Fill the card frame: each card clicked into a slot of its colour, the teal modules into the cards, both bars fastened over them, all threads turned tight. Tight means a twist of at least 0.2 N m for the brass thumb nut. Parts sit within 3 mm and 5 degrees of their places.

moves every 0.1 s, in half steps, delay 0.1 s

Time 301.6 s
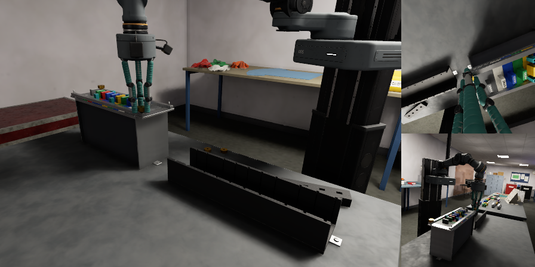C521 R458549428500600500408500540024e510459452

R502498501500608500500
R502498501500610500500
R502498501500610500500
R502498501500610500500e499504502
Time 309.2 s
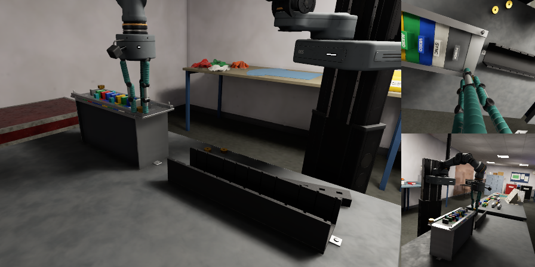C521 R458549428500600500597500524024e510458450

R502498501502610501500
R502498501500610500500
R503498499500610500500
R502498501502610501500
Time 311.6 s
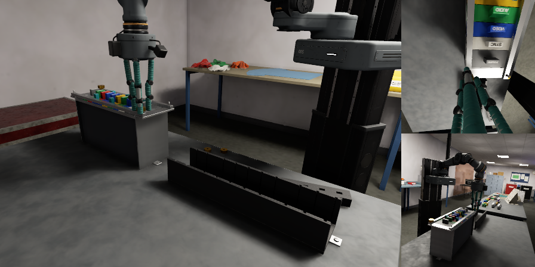C521 R458549428500600500479500598030e510459452

R500500500498390499500
R501500498500392500500
R500500500500392500500
R499500502500390500500
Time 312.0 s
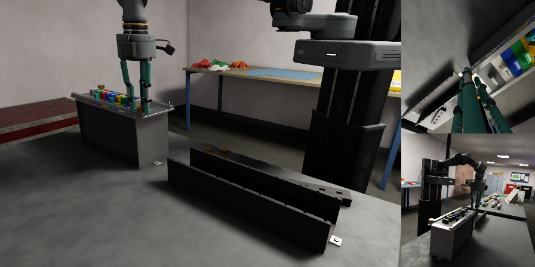C521 R458549428500600500409500542030e510460452

R499500502500390500500
R500500500501390498500
R500500500501390498500
R500500500498390499500
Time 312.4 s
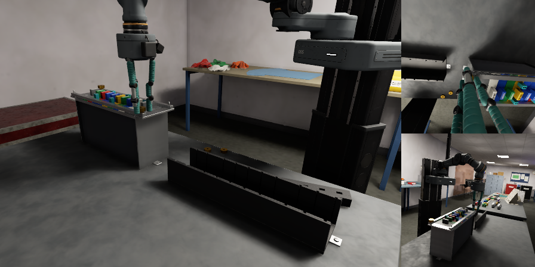C521 R458549428500600500408500460030e510460452

R500500500498390499500
R500500500500390500500
R500500500500400500500
R500500500500438500500
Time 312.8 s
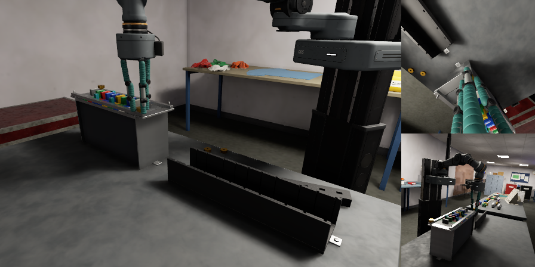C521 R458549428500600500458500409030e510460452

R500500500500478500500
hold
R500500500
R500500500500502500492
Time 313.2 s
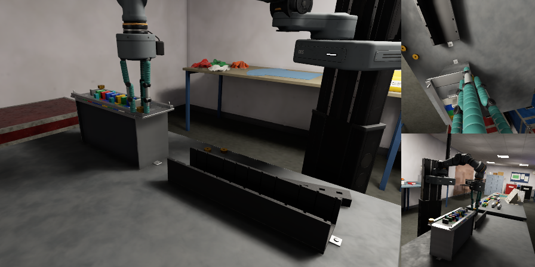C521 R458549428500600500486500401030e510460452

R500500500500504500500
R500500500500512500500
R500500500500550500500
R502500501500590500500e498504504
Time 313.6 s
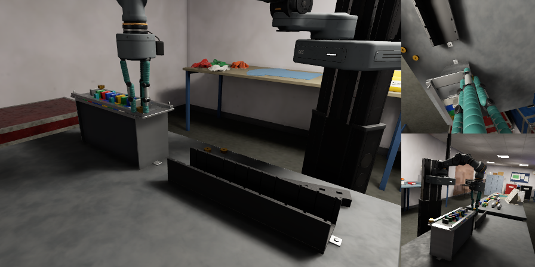C521 R458549428500600500476500403025e510460452

R500500500502606501500
R502500501500610500497
R500500500500610500500
R502500501500610500500
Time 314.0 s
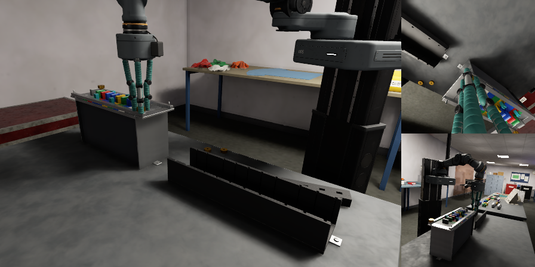C521 R458549428500600500420500440024e510460453

R502500501500610500500
R502500501500610500500
R502500501500610500500
R502500501500610500500e499504502
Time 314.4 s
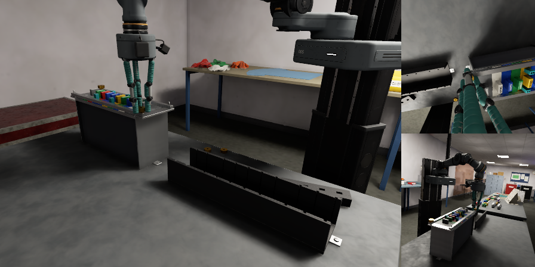C521 R458549428500600500402500520024e510459452

R502500501501610498500
R502500501500610500500
R502498501502610501500
R502498501502610501500
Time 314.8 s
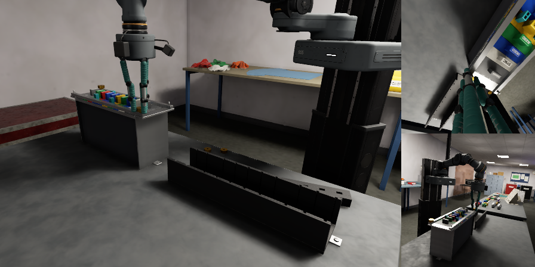C521 R458549428500600500458500591024e510459452

R502498501500610500500
R502498501500610500500
R502498501500610500500
R502498501500610500500
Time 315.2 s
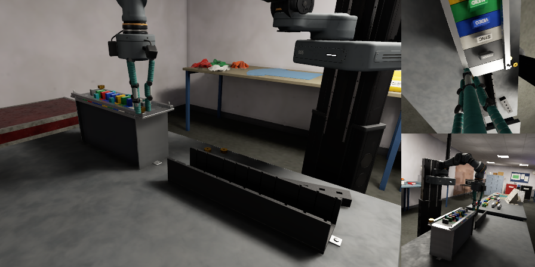C521 R458549428500600500539500592024e510458451

R502498501502610501500e498502499
R502498501502608501500
R502498501500610500500
R502498501500610500500
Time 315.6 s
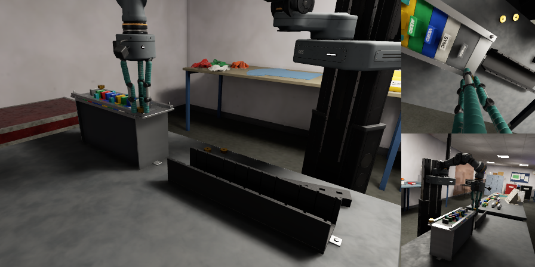C521 R458549428500600500590500543024e510458451

R502498501502610501500
R502498501502610501500
R502498501500610500500
R502498501500610500500
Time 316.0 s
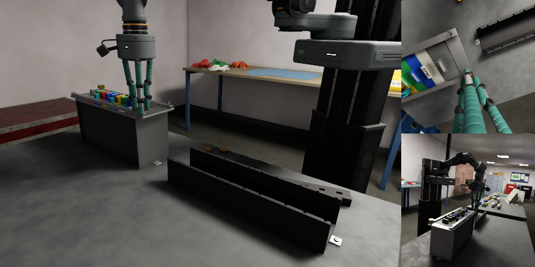C521 R458549428500600500592500462024e510457450

R502498501502610501500
R502498501503602499506
R502498501501560498500
R500498500500510500500
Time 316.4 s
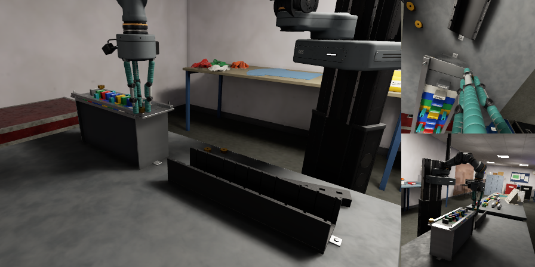C521 R458549428500600500536500407025e510457449

R500500500500454500500
R500500500500410500500
R498500499500392500500
R500500500500390500500
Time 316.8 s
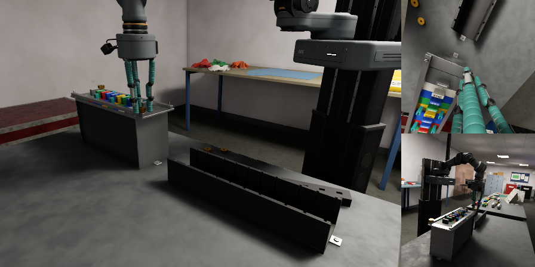C521 R458549428500600500559500420030e510457449

R500500500498390499500
R500500500498390499500
R500500500498390499500e498508513
R501500498498390499500
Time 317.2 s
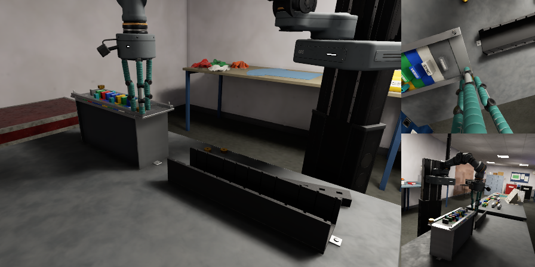C521 R458549428500600500600500490030e510457450

R499500502500392500500
R500500500500392500500
R501500498498390499500
R500500500499390497500
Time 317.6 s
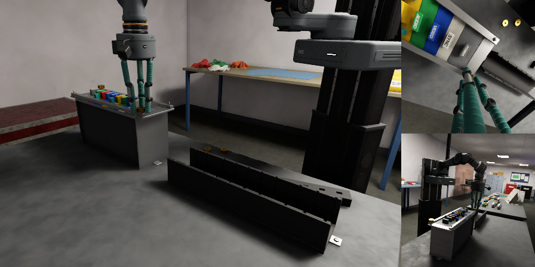C521 R458549428500600500574500567030e510458451

R499500502500390500500
R500500500500390500500
R500500500498390499500
R500500500499390497500
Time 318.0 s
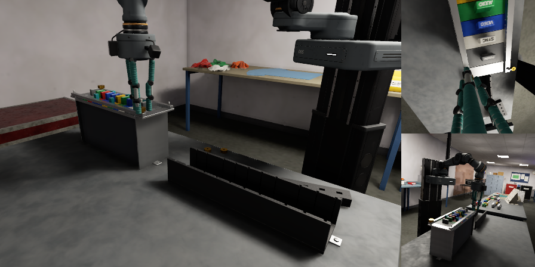C521 R458549428500600500489500599030e510459452

R500500500501392498500
R501500498500392500500
R500500500498390499500
R501500503498390499500
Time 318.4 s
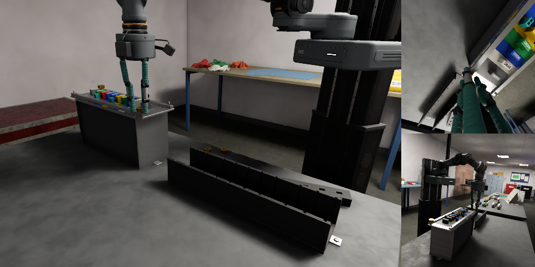C521 R458549428500600500426500567030e510459452

R499500502500392500500
R500500500500390500500
R501500498501390498500
R501500498500390500500e500510504
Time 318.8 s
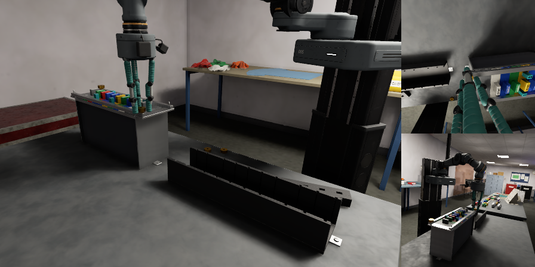C521 R458549428500600500400500490030e510459452

R500500500500392500500
R501500503500390500500
R500500500498390499500
R500502500499398497500
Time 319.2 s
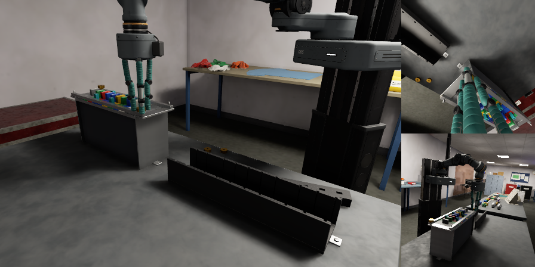C521 R458549428500600500440500420030e510460453

R500502500501438498500
R500500500500478500500
hold
hold
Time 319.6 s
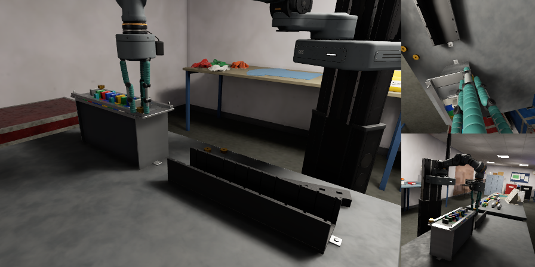C521 R458549428500600500486500401030e509461453

R501500498500504500470
R501500498500506500500
hold
R500496500500510500500
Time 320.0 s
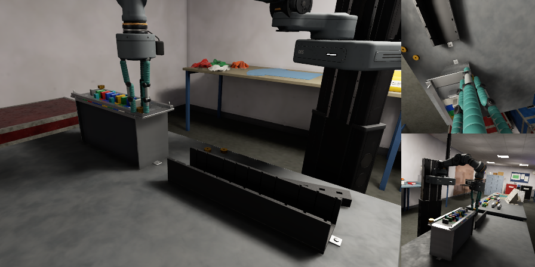C521 R458549428500600500483500401025e510461453

R502496501500548500500
R502496501502588501500
R502496501502606501500
R500496500502608501500
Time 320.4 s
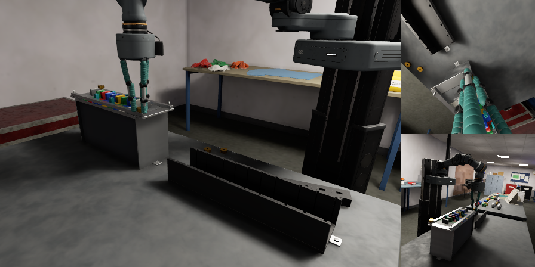C521 R458549428500600500450500413024e510460453

R502496501500608500500e498504504
R502496501502610501500
R502496501502610501500
R502496501502608501500
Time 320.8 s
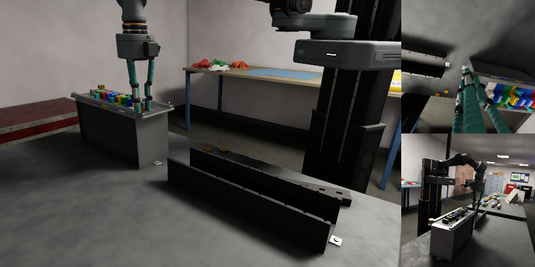C521 R458549428500600500402500478023e510460453

R502496501502608501500
R502496501502610501500
R502496501502610501500
R502496501502610501500
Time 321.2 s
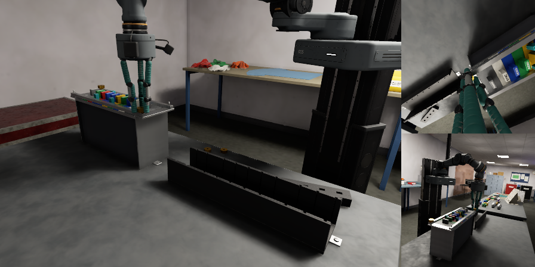C521 R458549428500600500418500557023e510460452

R502496501502610501500
R502496501502610501500
R502496501502610501500e500502500
R502496501502610501500
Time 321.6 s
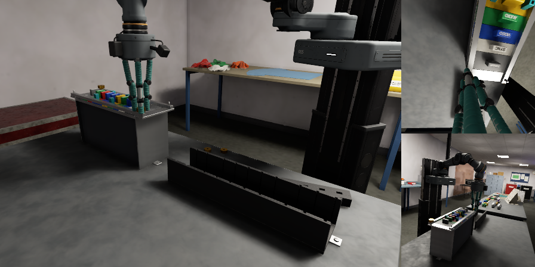C521 R458549428500600499496501600023e510459452

R502496501502612501500
R502496501500612500500
R502496501500614500500
R503496499500616500500
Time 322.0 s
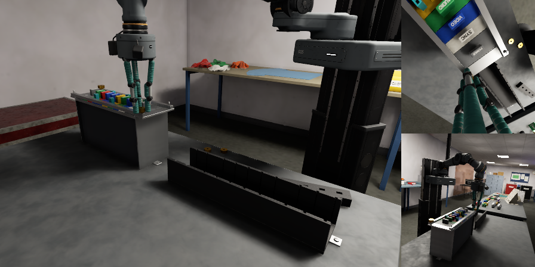C521 R458549428500600500569500572024e510458452

R503496499502618501500
R502496501503618499500
R502496501500612500500
R501496498500610500500
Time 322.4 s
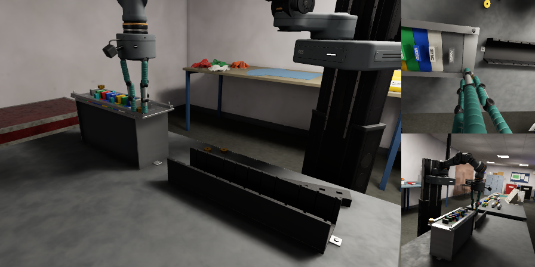C521 R458549428500600500600500508025e510458451

R502496501500572500500
hold
R502498501501506498500
hold
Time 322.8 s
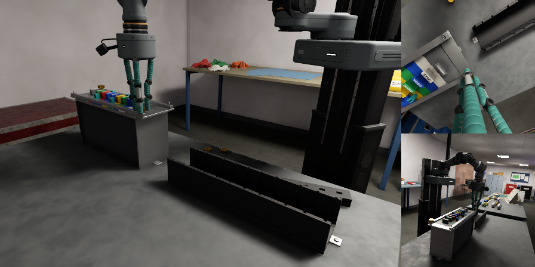C521 R458549428500600500591500459024e510457450

hold
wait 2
R503496499
R504496500
hold
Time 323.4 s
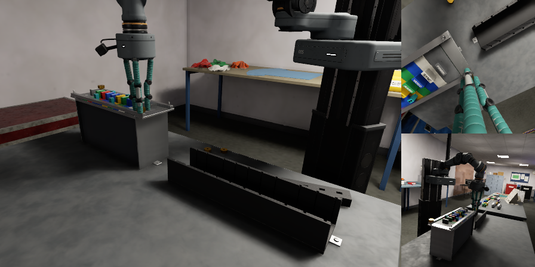C521 R458549428500600500591500458024e510457450

hold
R504496502500502500510
R504496502500502500507
hold
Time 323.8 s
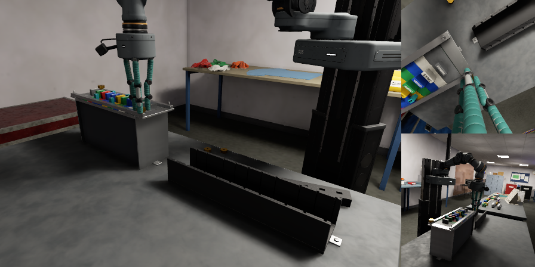C521 R458549428500600500591500458027e510457450

hold
R498502499500494500500
R500502500500462500500
R500500500500426500500
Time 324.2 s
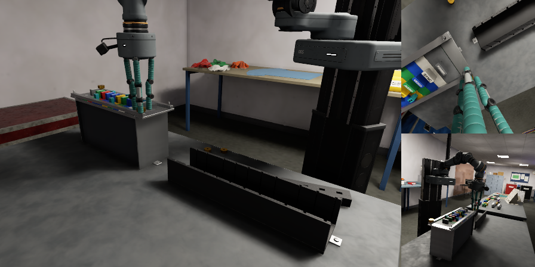C521 R458548428500600500593500462031e510457450

R500498500500410500500
R500500500500408500500
R500500500498408499500
R500500500498406499500
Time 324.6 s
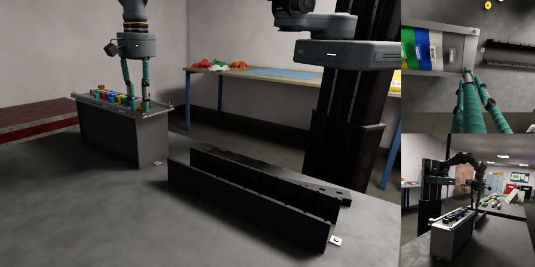C521 R459548428500600500593500537031e510457451

R499500502500408500500
R500500500500408500500
R501500498501408498500
R500498500501414498500e500510504
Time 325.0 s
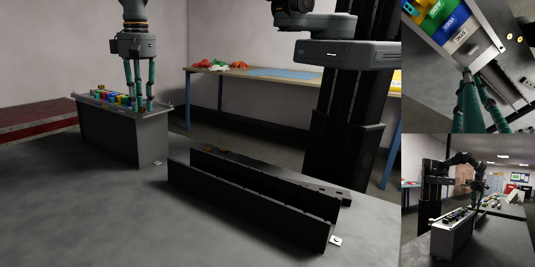C521 R458548428500600500555500584031e510457451

R500484500498446499500
R501470503
R500462500500498500500
R501466498
